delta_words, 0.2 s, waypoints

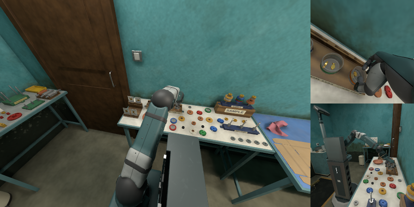R 207 646 738, 0 100 0, 44 0 90, 13, tips 17 28 107, 18 67 108, 6 44 74. Base. Head -79 39. Camera 1497, 0 63 77, 100 0 0

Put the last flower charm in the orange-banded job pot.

R left 21 up 10 near 13 cw 1 tipleft 1 open 1t500500500i500500500m500500500 B500500500 E500500
